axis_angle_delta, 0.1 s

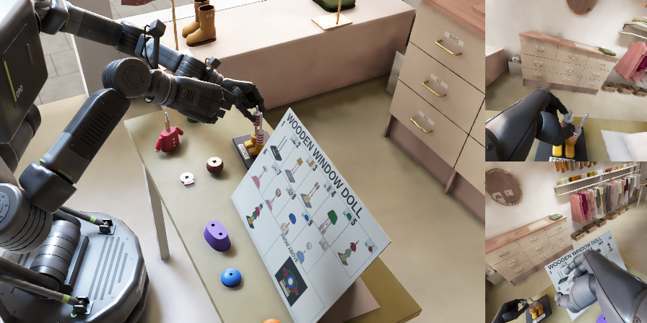R 571 -131 375, 28 71 -65, 93 -37 0, 24, tips 15 20 124, 15 74 125, 6 43 74, -10 40 66, -21 39 60. L 649 126 126, 52 -57 -64, -74 -67 0, 7, tips 15 -32 124, 15 -63 125, 6 -44 67, -10 -42 60, -22 -40 54. Base. Camera 647 -947 982, -2 72 -70, 100 4 1

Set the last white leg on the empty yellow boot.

right position: 0.0 0.0 0.0; gripper: 2.4; thumb: 0.0 0.0 0.0; index: 0.0 0.0 0.0; middle: 0.0 0.0 0.0; little: 0.0 0.0 0.0
left position: 0.0 0.0 -2.7; gripper: 0.0; thumb: 0.0 -0.4 -0.1; index: 0.0 0.4 -0.1; middle: 0.0 0.0 0.0; ring: 0.0 0.0 0.0; little: 0.0 0.0 0.0
base: 0.0 0.0 0.0
